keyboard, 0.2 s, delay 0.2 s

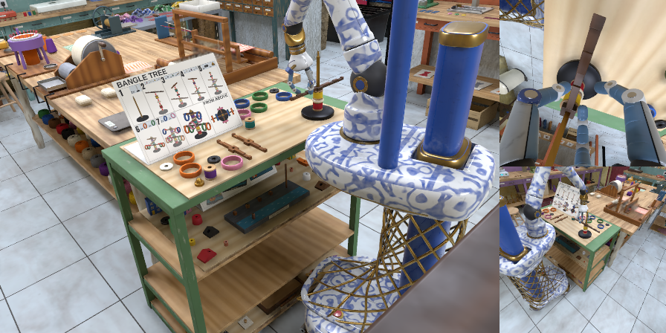R 175 582 1530, 19 98 1, -46 8 89, 42, tips 0 -29 147, 25 15 147, -25 14 146. Base. Camera 1560, -4 51 86, 100 7 0

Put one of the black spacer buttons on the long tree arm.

-
